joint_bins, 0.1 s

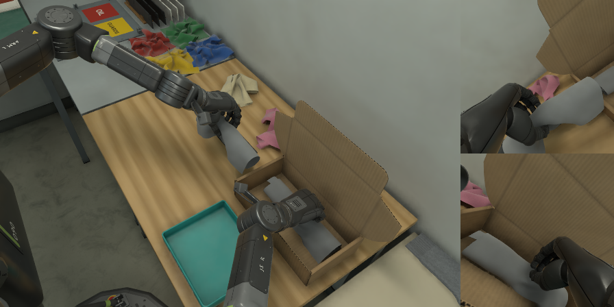R joints 55 33 -74 82 8 -47 70, 633 -155 54, 36 2 -93, 93 4 36, 3, tips 15 38 124, 21 56 125, 4 56 125, -12 57 122, -27 59 110. L joints 88 35 -102 95 41 -59 78, 583 134 146, 14 0 -99, -99 1 -14, 33, tips 16 -20 125, 21 -69 126, 4 -68 126, -13 -65 121, -28 -62 109. Torso joints 381. Base. Camera 218 -460 841, 35 55 -76, 84 -54 0

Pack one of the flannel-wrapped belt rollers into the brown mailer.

128 128 128 128 128 128 128 10 128 128 128 128 128 128 128 128 128 128 128 128 128 128 128 128 128 128 128 128 128 128 49 128 128 128 128 128 128 128 128 128 128 128 128 128 128 128 128 128 128 128
